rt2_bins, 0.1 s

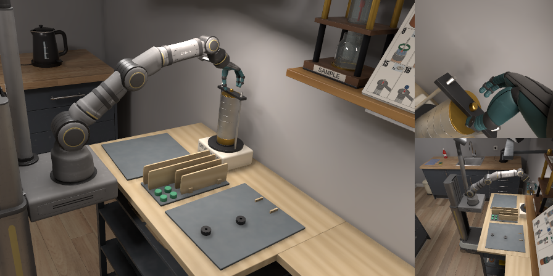R 697 -9 1174, 14 -8 -99, 99 -2 14, 49, tips 13 7 104, 20 68 105, 6 69 105. Base. Camera -255 -1155 1663, 54 72 -44, 82 -56 8

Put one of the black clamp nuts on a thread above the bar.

0 119 122 129 128 127 126 108 128 128 128 128 128 128 128 128 128 128 128 128
